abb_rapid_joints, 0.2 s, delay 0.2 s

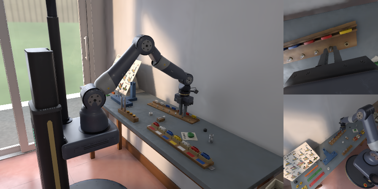R joints 11 52 69 0 59 -19, 588 -106 33, -1 0 -100, 13 -99 0, 19. Torso joints 413. Base. Camera -295 -988 570, 52 79 -32, 84 -54 2
MoveAbsJ [11.4,51.8,69.4,0.0,59.1,-18.8], vmax, fine, tool0;
g_MoveTo 19.2;
Set_torso [412.7];
Set_base [0.0,0.0,0.0];

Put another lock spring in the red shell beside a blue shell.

MoveAbsJ [11.4,51.6,70.0,0.1,58.3,-18.8], vmax, fine, tool0;
g_MoveTo 7.2;
Set_base [0.0,-0.1,0.0];
